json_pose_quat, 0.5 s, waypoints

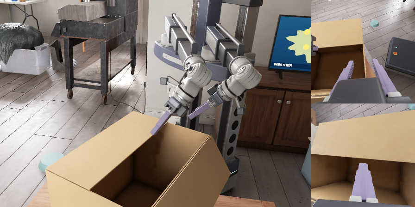R 652 483 894, 49 -27 -83, -83 -43 -35, 0. L 471 487 916, 27 -62 -74, -92 -40 0, 48. Camera 1157 1137 1382, -55 -72 -42, -80 59 4
{"right": {"position": [0.652, 0.483, 0.894], "rotation": [0.024, -0.792, 0.536, -0.292], "gripper": 0.000}, "left": {"position": [0.471, 0.487, 0.916], "rotation": [0.199, 0.780, -0.510, 0.303], "gripper": 0.048}}

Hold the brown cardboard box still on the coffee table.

{"right": {"position": [0.652, 0.483, 0.876], "rotation": [0.027, -0.790, 0.535, -0.299]}, "left": {"position": [0.471, 0.487, 0.900], "rotation": [0.201, 0.777, -0.510, 0.310]}}
